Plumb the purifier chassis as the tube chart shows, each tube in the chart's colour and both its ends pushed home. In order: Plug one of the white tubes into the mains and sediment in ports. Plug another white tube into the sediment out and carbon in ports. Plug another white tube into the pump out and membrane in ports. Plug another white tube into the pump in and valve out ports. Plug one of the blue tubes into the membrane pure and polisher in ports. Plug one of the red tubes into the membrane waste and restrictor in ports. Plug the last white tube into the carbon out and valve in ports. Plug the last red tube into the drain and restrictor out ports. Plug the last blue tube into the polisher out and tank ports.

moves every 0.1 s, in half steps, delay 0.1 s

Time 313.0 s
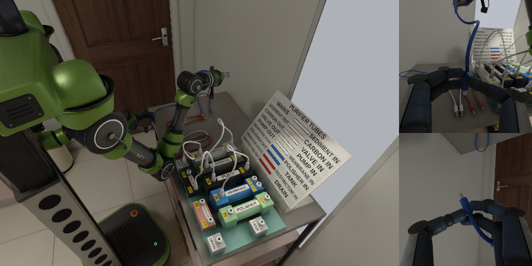C544 R523630468516538591402513511000t500493626i512514632m488497625e467681376 L454677442598503519518506402004t500510625i512489631m488488632e326676397

B472432502
B472431502
B472431501
B473432501
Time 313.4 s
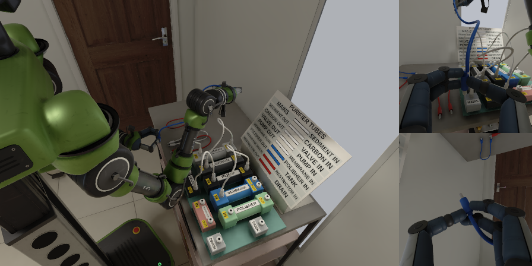C544 R531630443515538591401513511000t500493626i512514632m488497625e475681354 L463677416598503519519506402004t500510625i512489631m488488632e333676374

B474434502
B474437502
B475440501
B477443501
